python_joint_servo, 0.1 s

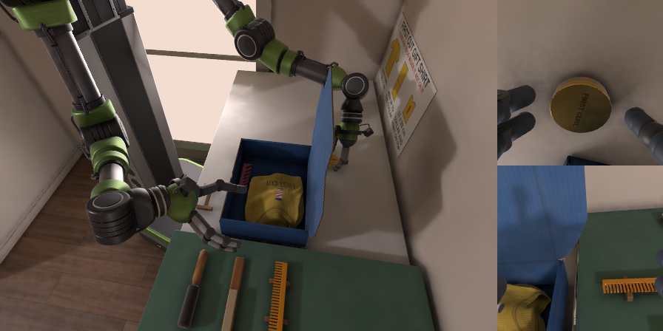R joints 35 7 103 79 -104 31, 594 -315 211, 87 37 -34, 39 -92 0, 117, tips 0 -67 146, 12 66 147, -12 66 147. L joints -2 40 47 39 -72 121, 700 117 28, -14 -8 -99, 54 -84 0, 69, tips 0 44 146, 12 -42 147, -12 -43 146. Torso joints 629. Base. Camera 773 -562 730, -33 56 -76, 87 49 -2
right.servo_j([0.608, 0.130, 1.797, 1.377, -1.813, 0.535])
right.gripper.move(0.117)
right.move_thumb(0.000, -0.067, 0.146)
right.move_index(0.012, 0.066, 0.147)
right.move_middle(-0.012, 0.066, 0.147)
left.servo_j([-0.042, 0.697, 0.817, 0.674, -1.250, 2.113])
left.gripper.move(0.069)
left.move_thumb(0.000, 0.044, 0.146)
left.move_index(0.012, -0.042, 0.147)
left.move_middle(-0.012, -0.043, 0.146)
torso.move(0.629)
base.move(0.000, 0.000, 0.000)

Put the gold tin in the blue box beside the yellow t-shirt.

right.gripper.move(0.116)
left.servo_j([-0.043, 0.699, 0.795, 0.678, -1.233, 2.099])
left.gripper.move(0.070)
left.move_index(0.012, -0.043, 0.147)
